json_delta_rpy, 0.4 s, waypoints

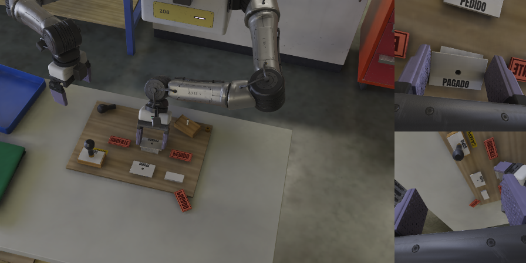R 585 -190 297, 6 3 -100, -96 28 -5, 94. L 522 7 35, 59 1 -81, 5 -100 2, 69. Camera 1462 293 1372, -60 -9 -79, -22 97 5

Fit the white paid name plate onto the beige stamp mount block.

{"left": {"position": {"x": -23.8, "y": 22.6, "z": 43.2}, "rotation": {"roll": 1.1, "pitch": 3.3, "yaw": -6.5}, "grip": 0.62}}
